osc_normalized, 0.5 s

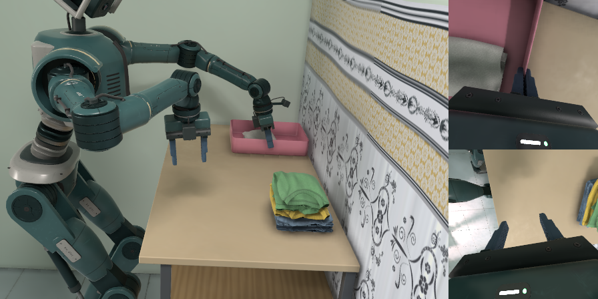R 347 -232 163, 8 14 -99, 99 12 10, 66. L 639 208 44, 27 -1 -96, -4 -100 0, 3. Base. Camera 340 -1385 646, 8 93 -37, 100 -6 6

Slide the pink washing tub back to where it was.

[0.000, 0.000, 0.000, 0.000, 0.000, 0.000, -0.19, 0.004, 0.176, 0.000, 0.000, 0.000, 0.000, 0.92, 0.000, 0.000, 0.000]
